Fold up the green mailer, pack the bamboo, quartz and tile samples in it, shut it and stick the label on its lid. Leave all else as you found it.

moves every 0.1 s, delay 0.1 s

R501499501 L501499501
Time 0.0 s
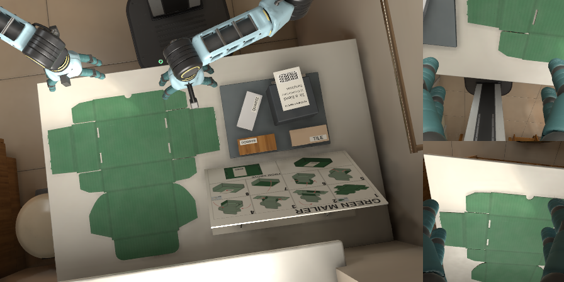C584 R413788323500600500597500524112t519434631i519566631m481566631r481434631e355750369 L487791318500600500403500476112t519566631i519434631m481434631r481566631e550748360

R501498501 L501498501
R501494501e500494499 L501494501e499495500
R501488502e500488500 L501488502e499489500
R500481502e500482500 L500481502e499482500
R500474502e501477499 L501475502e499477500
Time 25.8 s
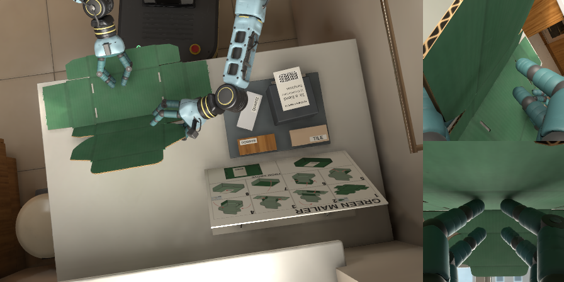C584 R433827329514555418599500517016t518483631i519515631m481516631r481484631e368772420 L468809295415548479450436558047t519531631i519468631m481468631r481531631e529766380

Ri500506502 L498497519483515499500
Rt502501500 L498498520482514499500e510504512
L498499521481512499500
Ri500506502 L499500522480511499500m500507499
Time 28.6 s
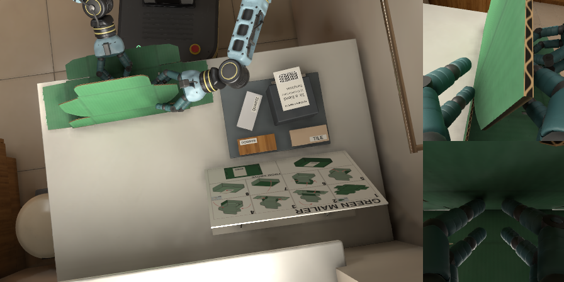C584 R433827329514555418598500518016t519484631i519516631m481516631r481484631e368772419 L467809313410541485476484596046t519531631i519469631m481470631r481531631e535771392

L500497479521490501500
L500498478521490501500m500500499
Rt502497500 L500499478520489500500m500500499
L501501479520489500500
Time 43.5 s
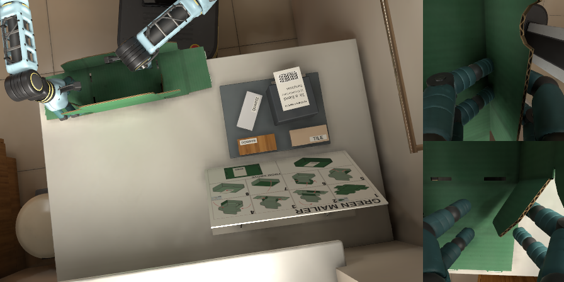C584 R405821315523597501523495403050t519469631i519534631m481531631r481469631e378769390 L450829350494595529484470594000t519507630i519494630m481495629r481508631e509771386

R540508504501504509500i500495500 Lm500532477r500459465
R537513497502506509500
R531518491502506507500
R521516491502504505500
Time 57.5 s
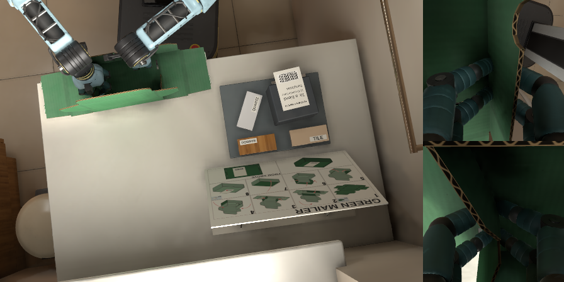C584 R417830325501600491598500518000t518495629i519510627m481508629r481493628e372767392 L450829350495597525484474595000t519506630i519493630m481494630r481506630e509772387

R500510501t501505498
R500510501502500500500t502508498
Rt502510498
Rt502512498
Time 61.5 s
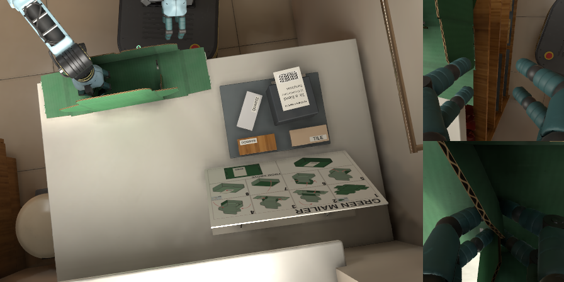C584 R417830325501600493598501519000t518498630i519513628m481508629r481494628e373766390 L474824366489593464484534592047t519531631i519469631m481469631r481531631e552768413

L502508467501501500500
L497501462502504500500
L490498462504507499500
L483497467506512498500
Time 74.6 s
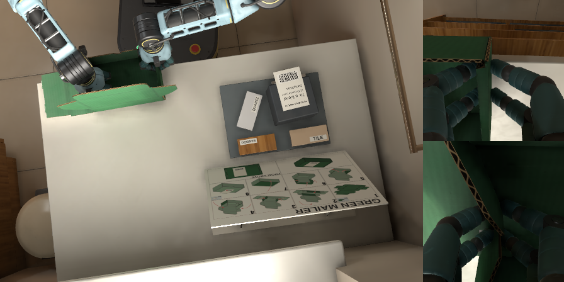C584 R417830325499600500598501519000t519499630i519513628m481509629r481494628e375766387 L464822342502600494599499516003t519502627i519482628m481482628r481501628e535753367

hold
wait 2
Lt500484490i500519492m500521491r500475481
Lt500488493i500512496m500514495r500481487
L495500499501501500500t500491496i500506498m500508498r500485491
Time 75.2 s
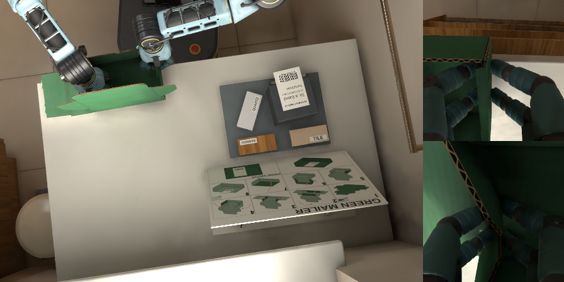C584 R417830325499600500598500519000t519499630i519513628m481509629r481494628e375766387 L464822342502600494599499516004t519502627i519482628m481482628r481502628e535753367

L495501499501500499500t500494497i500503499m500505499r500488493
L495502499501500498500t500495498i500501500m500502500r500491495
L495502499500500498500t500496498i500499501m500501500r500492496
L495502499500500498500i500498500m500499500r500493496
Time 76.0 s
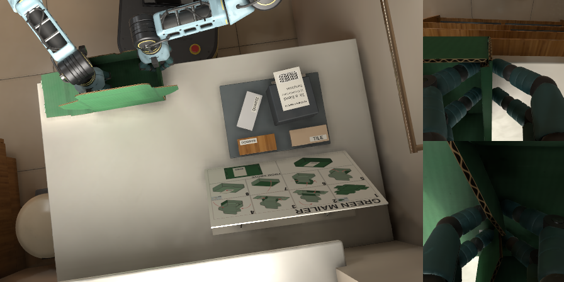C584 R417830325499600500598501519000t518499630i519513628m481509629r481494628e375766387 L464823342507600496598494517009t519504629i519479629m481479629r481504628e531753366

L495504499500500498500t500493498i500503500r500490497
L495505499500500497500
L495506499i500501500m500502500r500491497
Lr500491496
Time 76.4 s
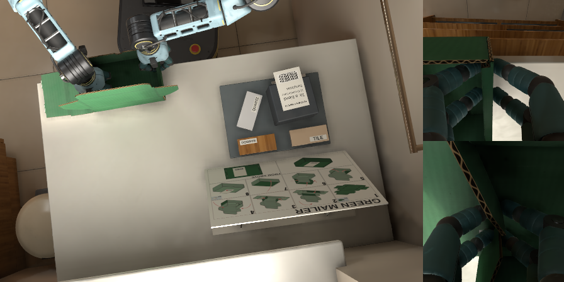C584 R417830325499600500598501519000t518499630i519513628m481509629r481494628e375766387 L464824342510599496598491517006t519503630i519481629m481481629r481503630e529753365

L495504499501500499500t500494498
Lm500502499
L495503499
hold
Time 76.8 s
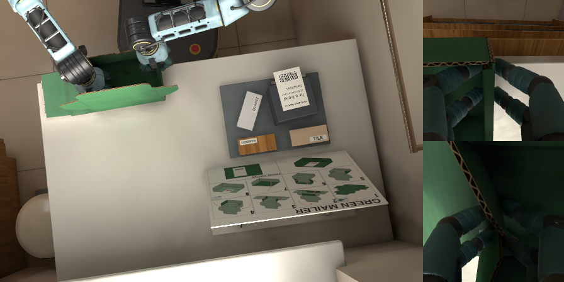C584 R417830325499600500598501519000t518499630i519513628m481509629r481494628e375766387 L464824342512599497598489517006t519503630i519481629m481481629r481503630e529753365

Lt500495498r500494497
Lt500498499m500501500r500498499
Lt500501500i500499500m500499500r500501500
Lt500503500i500496501m500496501r500503500
Lt500504500i500494501m500494501r500504500
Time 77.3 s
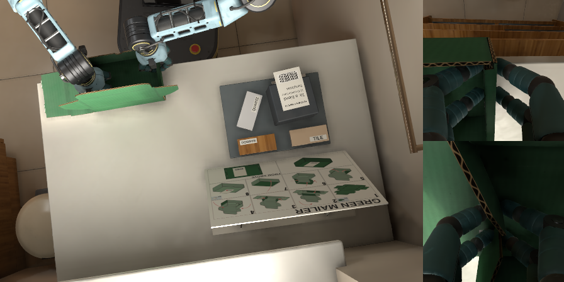C584 R417830325499600500598500519000t518499630i519513628m481509629r481494628e375766387 L464824342512599497598489517009t519506631i519481629m481481628r481506631e528754365

Lt500522499i500482502m500482502r500522500
Lt500527499i500482502m500482502r500529499
Li500488501m500488501r500522499
Lt500507500i500498500m500498500r500508499
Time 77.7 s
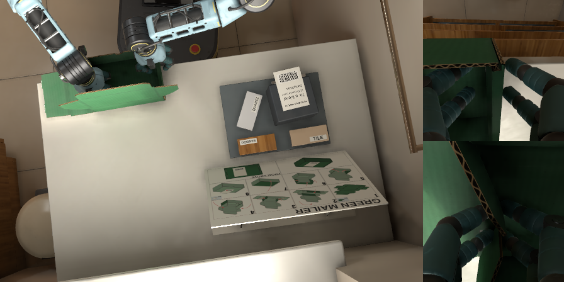C584 R417830325500600500598500519000t518500630i519514628m481509629r481494628e375766387 L463825342512599497598489517049t519530631i519465631m481465631r481529631e528754365

Lt500499500i500504500m500504500
Li500506500m500505500r500498501
hold
hold
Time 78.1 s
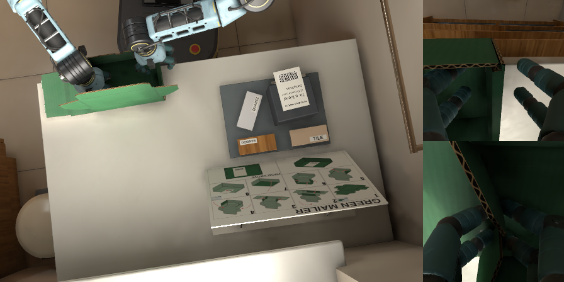C584 R417830325500600500598500519000t518500630i519514628m481509629r481494628e375766387 L463825342512599497598489517048t519532631i519468631m481467631r481532631e528754365

Li500501500
L500500499
L499501496500500501500
L498501493501500501500
L497502490
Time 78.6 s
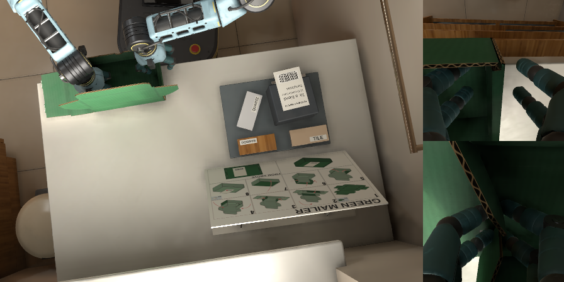C584 R417830325500600500598500519000t518500630i519514628m481509629r481494628e375766387 L463825341511599497598490517047t519531631i519468631m481468631r481531631e528754365

L497502489502500501500
L497502489
L497502490502500501500
L497502490
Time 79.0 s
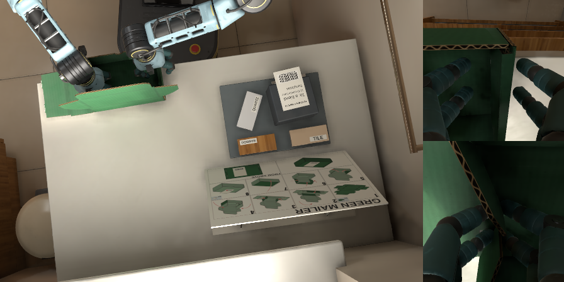C584 R417830325500600500598500519000t518500630i519514628m481509629r481494628e375766387 L462825338510599499598490516047t519531631i519468631m481468631r481531631e525753364

L497501489501500501500
L497501489501500501500
L498502490501500501500
L498506493
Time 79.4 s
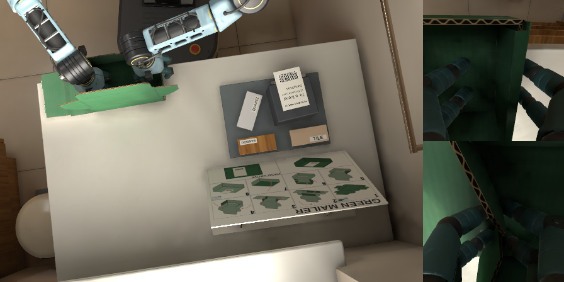C584 R417830325500600500598500519000t518500630i519514628m481509629r481494628e375766387 L460826334509600501598491516047t519531631i519468631m481468631r481531631e523753363

L499510496
L500513499
L501514500
L501510500
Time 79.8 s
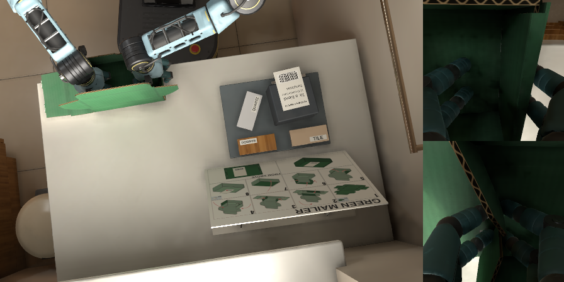C584 R417830325500600500598500519000t518500630i519514628m481509629r481494628e375766387 L460829333509600501598491516047t519531631i519468631m481468631r481531631e521754364

hold
hold
L502506500i500498501m500499501
hold
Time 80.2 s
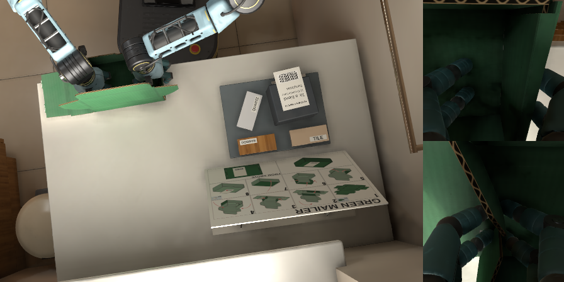C584 R417830325500600500598500519000t518500630i519514628m481509629r481494628e375766387 L460830333507600501598493516045t519531631i519470630m481470630r481531631e522754364

Rt501507497i500487494m500490496r500509496
R501508501t501503499i500495498m500497499r500503499 Li500497501
R501505501t500499500i500501500m500501500r500499500 Li500497502
R501502501t500496500i500503500m500503500r500497500 Li500496502
R501499501t500494500i500504500m500505500r500495500 L502506500501500498500m500498502
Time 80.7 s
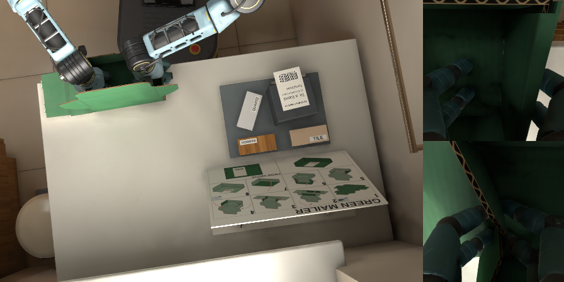C584 R417830325500600501598500518001t518499630i519516629m481510629r481492628e375766387 L460830333507600501598493516045t519531631i519471630m481470631r481531631e522754364

Rt500478501i500519502m500520501r500480502
R499497501t501469500i500524502m500526501r500473502 Li500495502
R496491500t501471499i500517501m500516501r500479501 Lm500497501
R493483499499500500500t500486500i500505501m500505501r500492501 Li500494501m500496501
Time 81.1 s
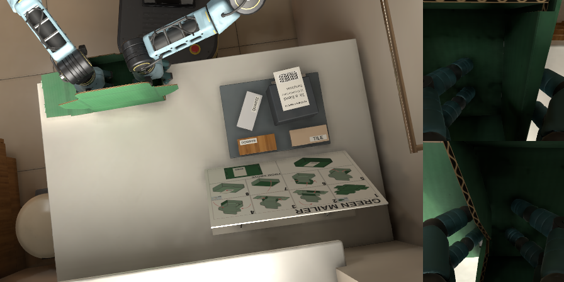C584 R417830325500600500598500518045t519473630i519534631m481530630r481472631e374766388 L460830333507600501599493516045t519531631i519471631m481470631r481531631e522754364

R492471500494500499500t500499501i500496501r500500501
R492462503487500498500t500504501i500494500e476499518 Li500493501m500496501
R493455505482500497500r500501500e471498525
R491455507480500497500 Li500493501m500496501
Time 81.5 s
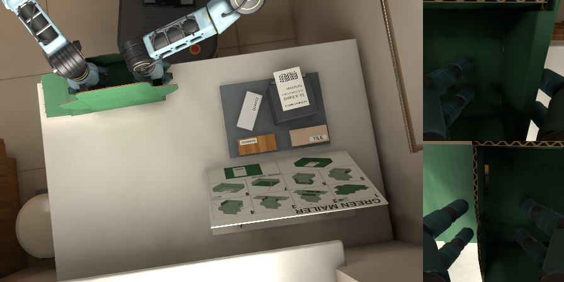C584 R414817326502599488598500518048t519468631i519532631m481531631r481469631e367765393 L460830333507600501599493516045t519531631i519470631m481470631r481531631e522754364

R482469512479501496500i500499500 Lm500495501
R471487518479501496500 Li500492501
R464501523479501496500
R461505525479501496500
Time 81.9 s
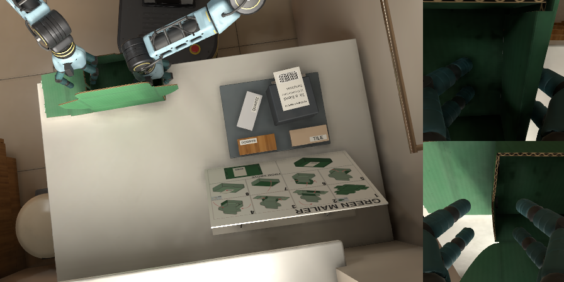C584 R408810330505594467599500517047t519469631i519532631m481531631r481469631e353761408 L460830333507600501599493516046t519531631i519470631m481469631r481531631e522754364

R461507525479501496500 Li500492501
R463509524479500496500 Lm500495501
R466513523479500497500 Li500491501
R470518521478500497500
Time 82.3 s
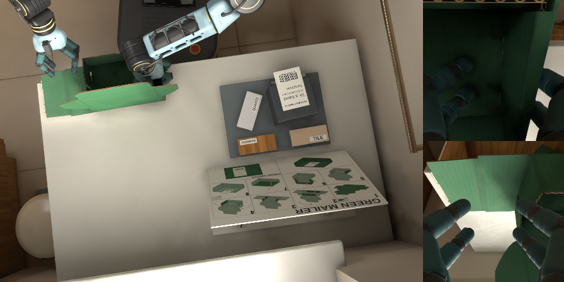C584 R394812337509582444599500516047t519469631i519532631m481531631r481469631e340748426 L460830333507600501598493516046t519531631i519470631m481469631r481531631e522754364

R473523519478500497500e505492551
R476527518478499496500e523510558
R476530518478500497500
R475533518479500497500 Li500490501m500494501
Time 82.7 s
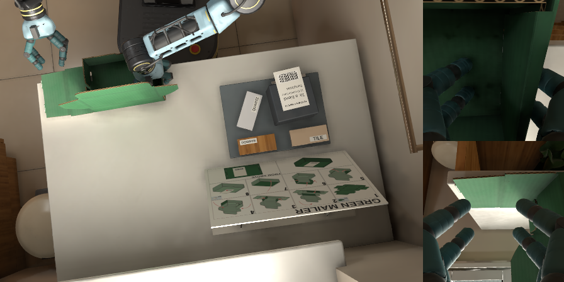C584 R384820343514562423599499517047t519469631i519532631m481531631r481469631e344748444 L460830333507600501598493516046t519531631i519470631m481469631r481531631e522754364

R477537517481501498500
R481543513484501499500
R490550505490501499500
R498553496 Li500490501
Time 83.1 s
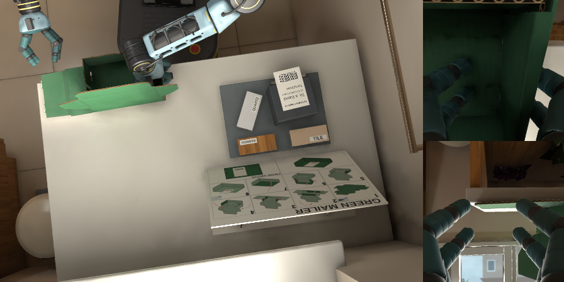C584 R377831347515546413598500517047t519469631i519532631m481531631r481469631e372763457 L460830333507600501598493516046t519531631i519469631m481469631r481531631e522754364

R502539493
R502521495500501500500
hold
Lm500495501
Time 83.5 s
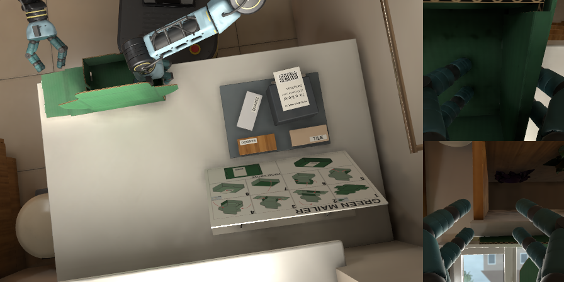C584 R378843346515543411599500517047t519469631i519532631m481531631r481469631e380769451 L460830333507600501598493516047t519531631i519469631m481468631r481531631e522754364

hold
hold
hold
R499501498
R499501497
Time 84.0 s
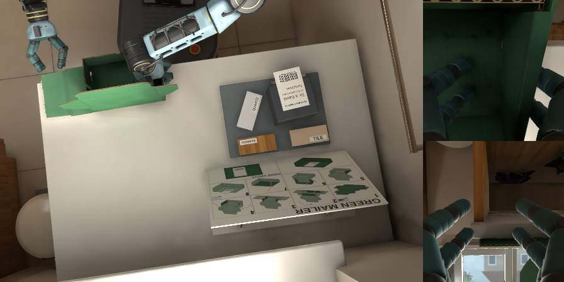C584 R378843346515544411599500516047t519469631i519532631m481531631r481469631e380769451 L460830333507600501598493516047t519531631i519469631m481468631r481531631e522754364

Lm500496501
hold
hold
R501500492
R503499485
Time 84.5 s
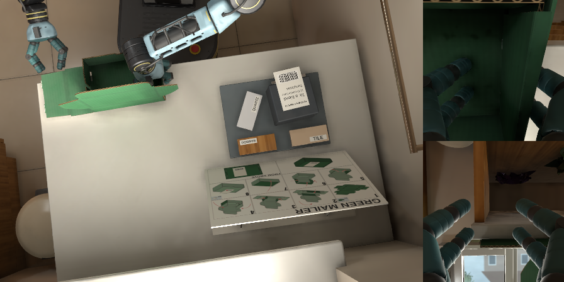C584 R377843345515544411599500516047t519469631i519532631m481531631r481469631e380769451 L460830333507600501598493516047t519531631i519469631m481468631r481531631e522754364

R504498479 Li500490502
R503496478
R499487484501500500500
R496476491503499501500
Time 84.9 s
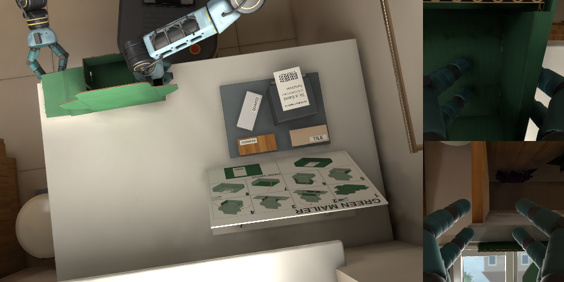C584 R378841338515544411599500516047t519469631i519532631m481531631r481469631e377770447 L460830333507600501598493516046t519531631i519469631m481469631r481531631e522754364

R494467496506496504500
R496464496508493507500
R499463496509490509500
R502464496510488510500 Lm500496501
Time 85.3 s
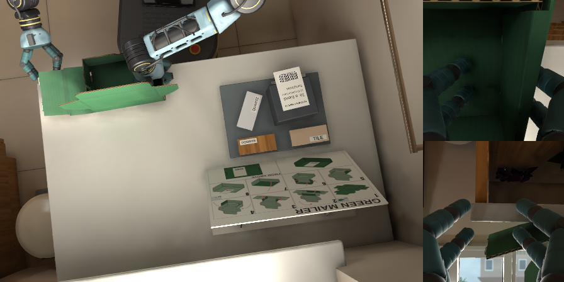C584 R377831337516550415598504521047t519469631i519532631m481531631r481469631e354758444 L460830333507600501598493516047t519531631i519469631m481469631r481531631e522754364

R505464496512486510500
R506465495513486511500m500501499 Li500489501
R507466495515486511500
R508467494516487510500m500501500
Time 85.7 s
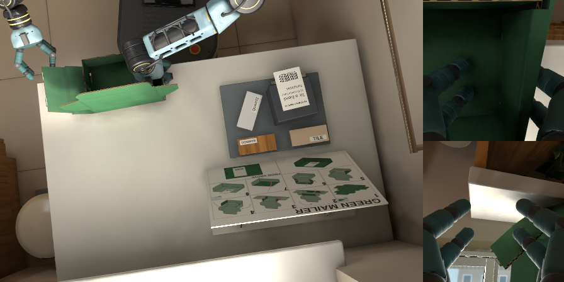C584 R379819336521563426592512537047t519469631i519532631m481531631r481469631e333736425 L460830333507600501598493516047t519531631i519469631m481469631r481531631e522754364

R510469494517488509500
R514471493518489507500
R522475492519491505500
R529479490520493502500 Li500490501
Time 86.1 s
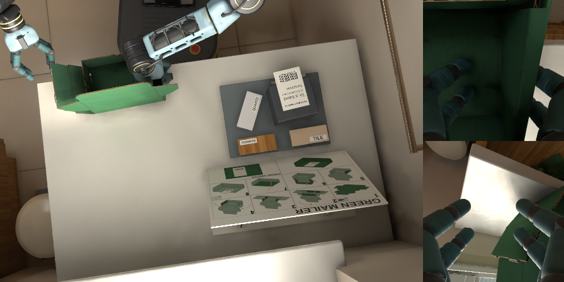C584 R382810334522579442585513551047t519469631i519531631m481532631r481469631e330726416 L460830333507600501598493516047t519531631i519468631m481469631r481531631e522754364

R534484488520496501500
R536487486520498500500
R536491486519501500500
R536495488519503500500
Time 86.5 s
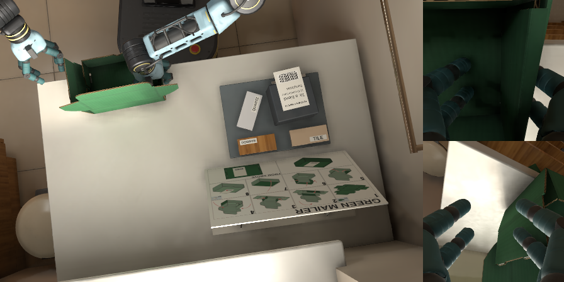C584 R392805331523590463583502556047t519469631i519531631m481531631r481469631e335735406 L460830333507600501598493516047t519531631i519468631m481469631r481531631e522754364

R537500493517505500500
R535503497515506500500
R525503500510505500500
R514501500 Li500491501
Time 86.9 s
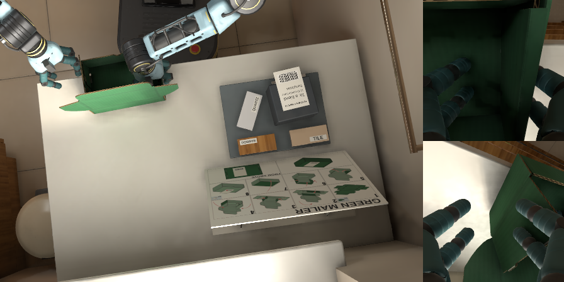C584 R404805329521596480586491550047t519469631i519531631m481530631r481469631e343744396 L460830333507600501598493516047t519531631i519468631m481468631r481531631e522754364

Lm500497501
R502500500
Rm500505501
R502501500501501501500
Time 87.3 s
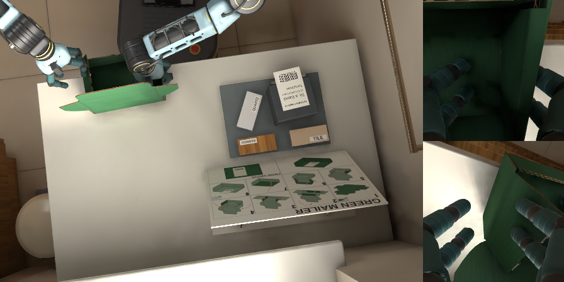C584 R406805329521596482587490548047t519469631i519531631m481528631r481469631e344745395 L460830333507600501598493516047t519531631i519468631m481469631r481531631e522754364

R508506501504505502500m500506501
R514511503507510503500m500506501
R517517505509513503500m500507501
R517520506509515504500
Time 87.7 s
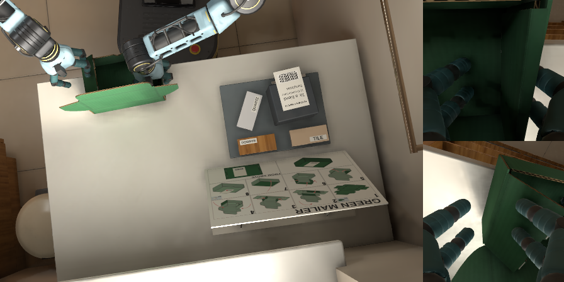C584 R409808330517598487591489540046t519469631i519530631m481531631r481469631e347748392 L460830333507600501598493516047t519531631i519468631m481469631r481531631e522754364

R515522507508515504500
R512523506506514505500m500501500
R506525505504511507500i500505501m500497499 Li500492501
R501526503502508508500i500505501
